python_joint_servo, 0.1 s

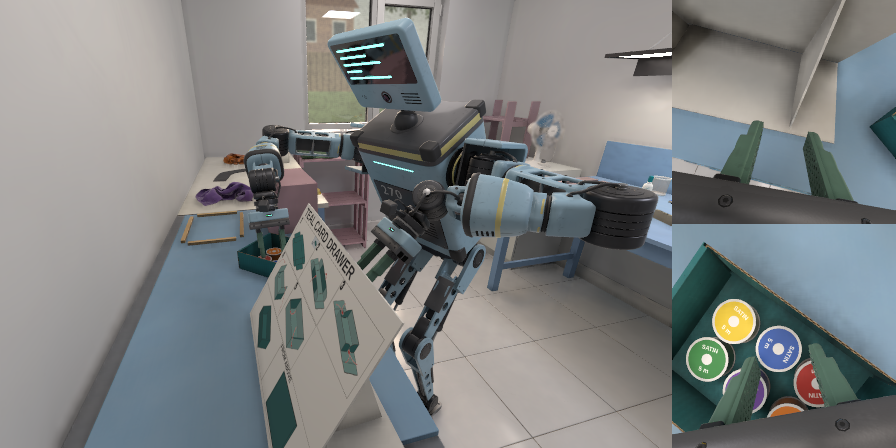R joints 128 33 -108 97 -78 56 -16, 546 -87 71, 8 36 -93, 97 -25 -1, 48. L joints 126 73 -99 140 49 -60 63, 486 248 145, 68 -20 -70, -28 -96 0, 40. Torso joints 371. Base. Camera 895 709 509, -54 -75 -38, -81 58 1
right.servo_j([2.231, 0.584, -1.877, 1.697, -1.366, 0.970, -0.278])
right.gripper.move(0.048)
left.servo_j([2.196, 1.269, -1.730, 2.443, 0.863, -1.055, 1.096])
left.gripper.move(0.040)
torso.move(0.371)
base.move(0.000, 0.000, 0.000)

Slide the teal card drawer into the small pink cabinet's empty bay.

right.servo_j([2.280, 0.565, -1.895, 1.676, -1.367, 1.039, -0.175])
right.gripper.move(0.040)
left.servo_j([2.196, 1.270, -1.730, 2.442, 0.863, -1.053, 1.095])
